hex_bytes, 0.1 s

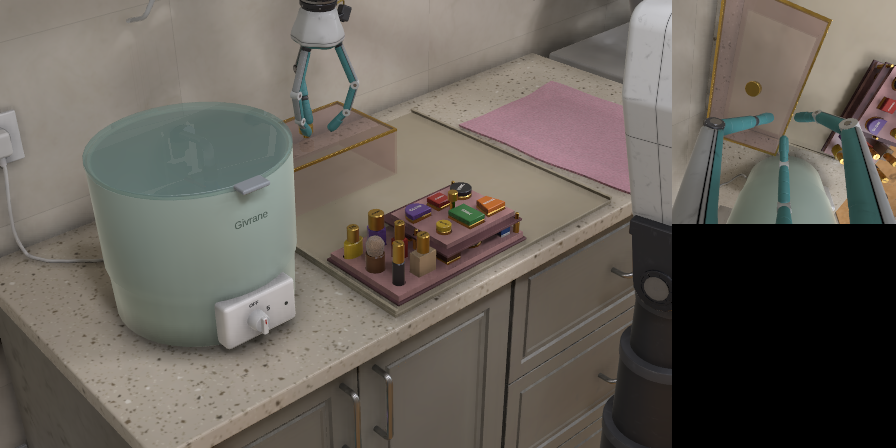R -59 722 1537, -6 100 0, 48 3 -87, 37, tips 0 -24 199, 22 12 200, -22 12 200. Base. Camera 879, -2 51 86, 100 4 0

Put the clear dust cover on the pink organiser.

8377478177F97F6803C9C800800800800800800800800800800800800
